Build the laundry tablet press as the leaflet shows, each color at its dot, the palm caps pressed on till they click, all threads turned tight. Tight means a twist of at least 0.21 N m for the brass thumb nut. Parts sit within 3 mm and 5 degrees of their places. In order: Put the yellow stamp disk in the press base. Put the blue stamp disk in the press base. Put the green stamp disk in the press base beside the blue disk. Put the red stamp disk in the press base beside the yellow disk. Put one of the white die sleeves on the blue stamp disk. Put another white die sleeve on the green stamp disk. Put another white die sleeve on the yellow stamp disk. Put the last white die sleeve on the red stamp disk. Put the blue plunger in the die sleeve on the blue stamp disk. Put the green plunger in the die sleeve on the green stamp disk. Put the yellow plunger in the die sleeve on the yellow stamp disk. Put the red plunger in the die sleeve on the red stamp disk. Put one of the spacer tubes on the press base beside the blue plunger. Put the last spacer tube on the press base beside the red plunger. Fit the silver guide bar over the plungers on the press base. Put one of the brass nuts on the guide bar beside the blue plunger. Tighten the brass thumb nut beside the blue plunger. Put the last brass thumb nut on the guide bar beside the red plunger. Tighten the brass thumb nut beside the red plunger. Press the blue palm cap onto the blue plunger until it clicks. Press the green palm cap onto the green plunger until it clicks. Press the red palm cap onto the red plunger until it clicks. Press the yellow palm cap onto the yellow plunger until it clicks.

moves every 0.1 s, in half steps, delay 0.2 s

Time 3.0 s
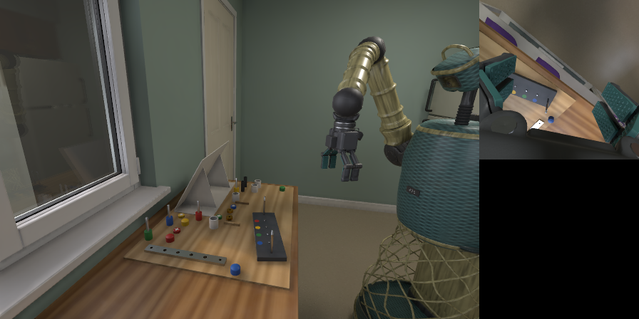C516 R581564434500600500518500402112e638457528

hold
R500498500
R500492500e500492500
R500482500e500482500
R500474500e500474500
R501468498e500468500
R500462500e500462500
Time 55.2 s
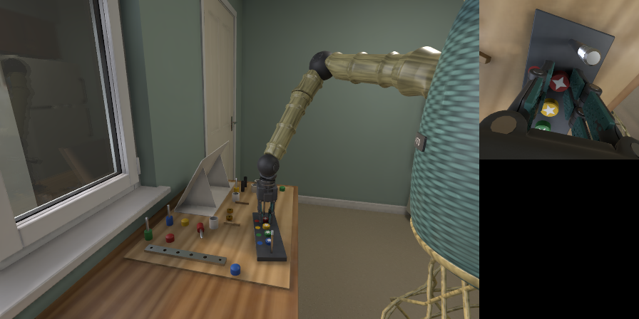C516 R527627473500600501600500502026e586474516

hold
R500502500500500500518
hold
hold
hold
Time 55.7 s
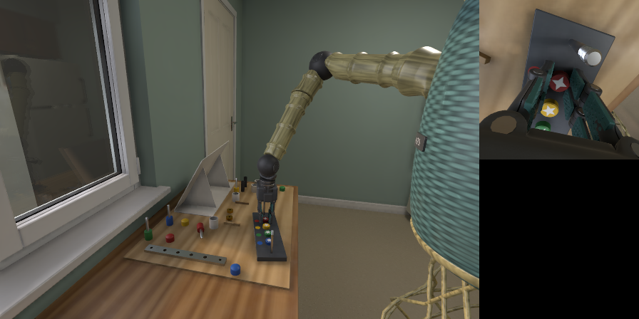C516 R527627473500600501600500502039e585474516

R498496499
R494486498
R480474498500502500500e503488499
R453466494500506500500e484486491
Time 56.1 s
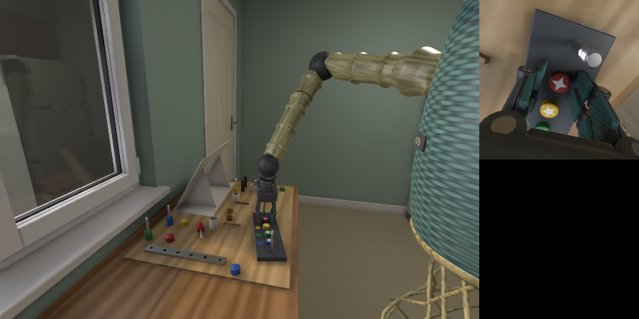C516 R526627473500600501600500502044e586473516

R430466493500516500500e468488483
R409472491500534500500e451498476
R400480490500550500510e448504474
R398484490500556500500e439506468
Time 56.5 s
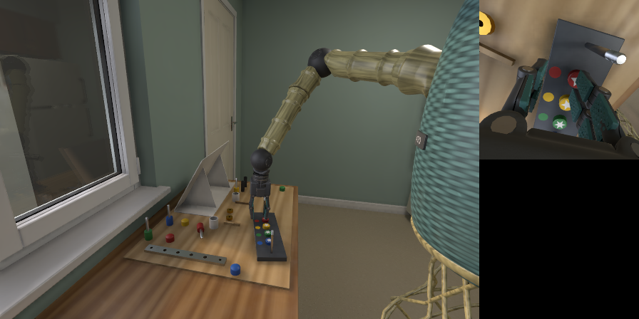C516 R515620472500600501600500493044e580471513

R398492490500558500500e438516467
R395492491500558500500e439516465
R399498491500554500500e438520462
R406500491500544500500e443522463
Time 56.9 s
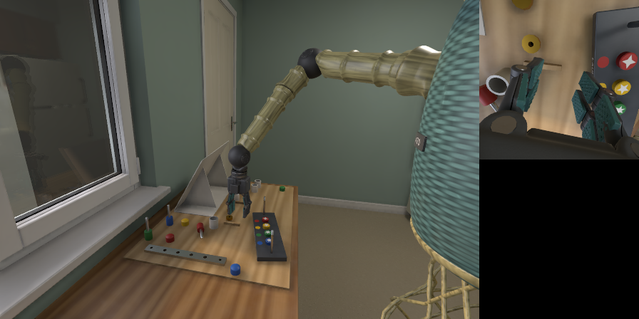C516 R490617470501600500585500448054e566474506

R424504494499530502500e454520468
R450510495501514503500e469520478
R477514499
R491506499
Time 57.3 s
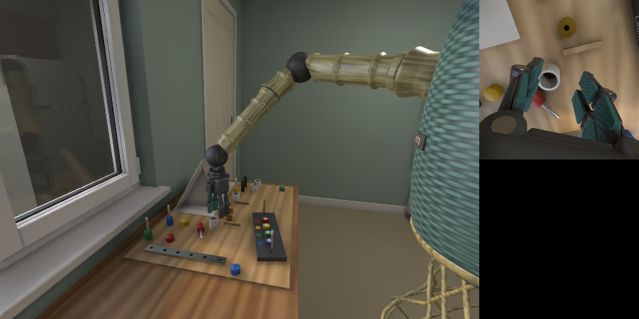C516 R474618468501600499571499429054e556479499

hold
R501500498500500500500
hold
hold
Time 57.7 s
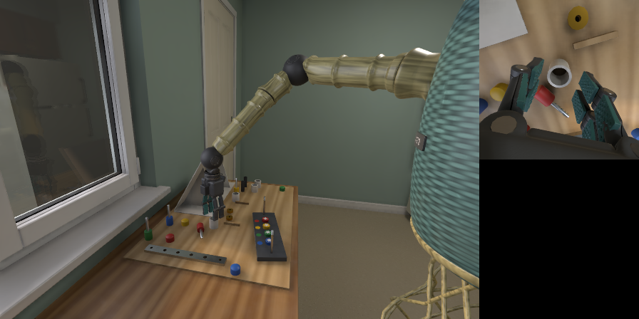C516 R472619468500600500570500429054e555480499

R500506500
R500514500
R500528500
R500536500
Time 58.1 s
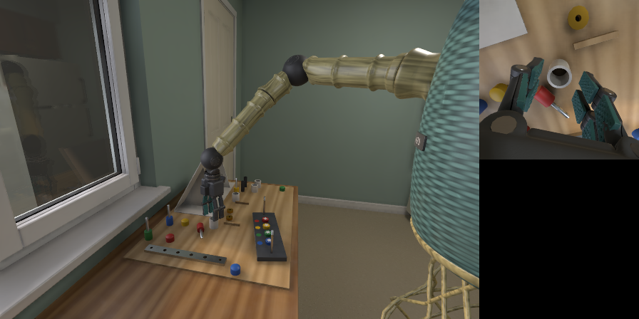C516 R472621468500600500570499429054e555481498

R500532500
R501522498
R501510498
hold
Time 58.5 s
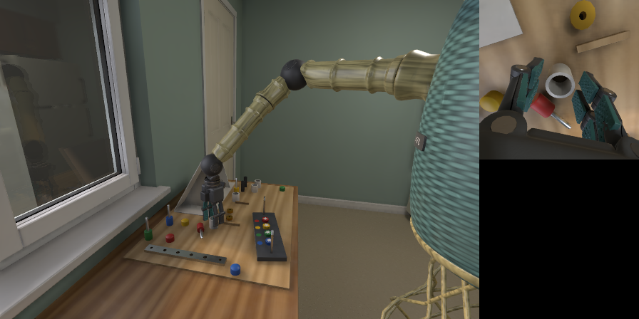C516 R472627468500600500570499429054e553485497

hold
R500500500500500500460
R500500500500500500460
R500500500502500501460
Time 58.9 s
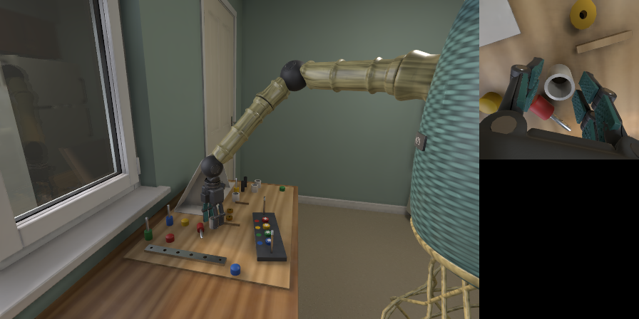C516 R472628468500600500570499429046e553485497

R500498500502500501464
hold
R501500498
hold
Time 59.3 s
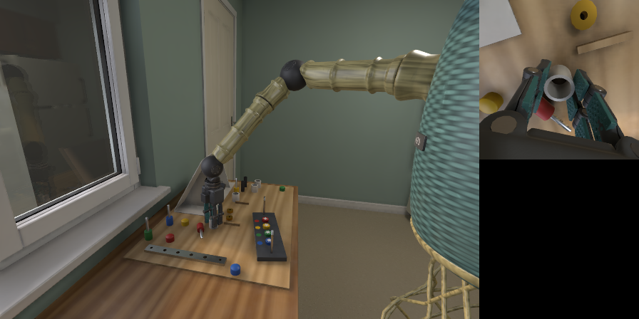C516 R472628468500600500570500429035e552485497

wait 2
R503490495e510496507
R510478492
R532468481498498499500
R552464468498494499500
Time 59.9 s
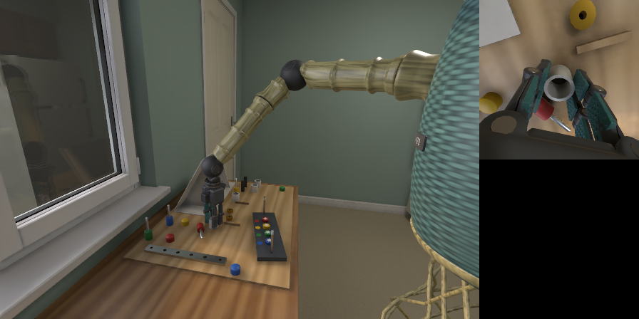C516 R473627468500600500570500429035e554483498

R569468456500480500500e524454514
R580474451500464500500e526460515
R587482448500456500500e526468515
R585488447501452498500e517470507
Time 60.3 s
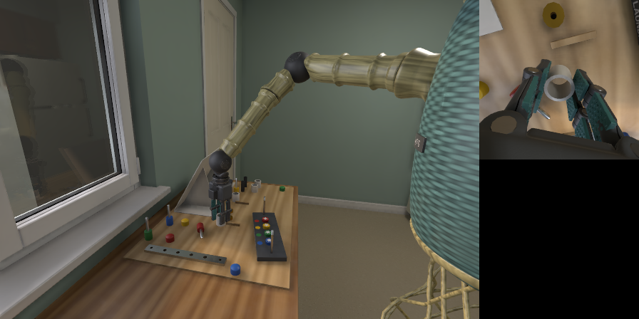C516 R485620461499600500578501437035e559474501

R588490446501452498500e515476506
R586490445499452497500
R588492446498452499500
R585496447500454500500e502484497
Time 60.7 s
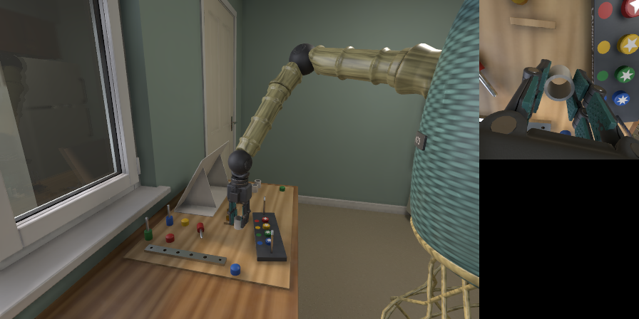C516 R504617449499600501594501467035e563468502

R579500452501462498500e499496497
R567504459501474498500e501502503
R548508470498488499500e499508502
R530512482498496499500
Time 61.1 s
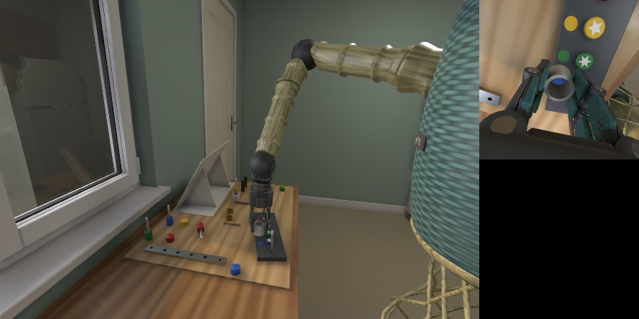C516 R521617439499600501600501498035e563466502

R513508492
hold
hold
hold
